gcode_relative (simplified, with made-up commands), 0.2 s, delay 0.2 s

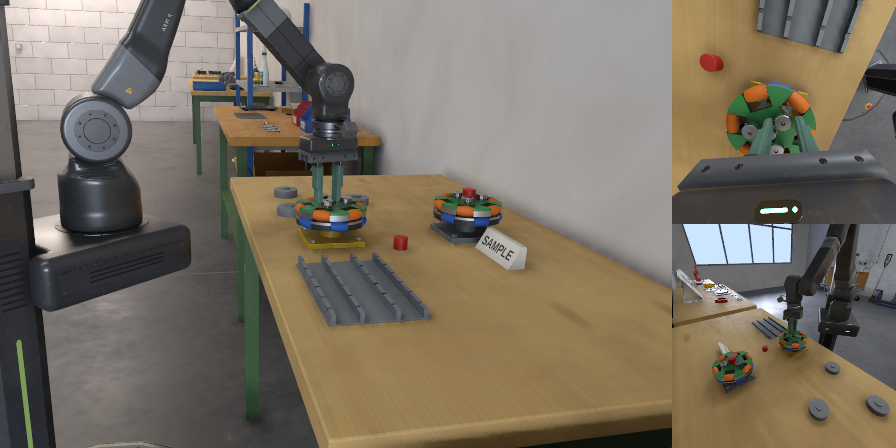R 392 -278 103, 0 0 -100, -93 38 0, 31. Base. Camera -584 -1010 388, 78 57 -27, 59 -80 3

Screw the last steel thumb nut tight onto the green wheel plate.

G91 G1 X-0.1 Y-0.3 Z-6.8 A0.0 B0.0 C0.0 S14.4
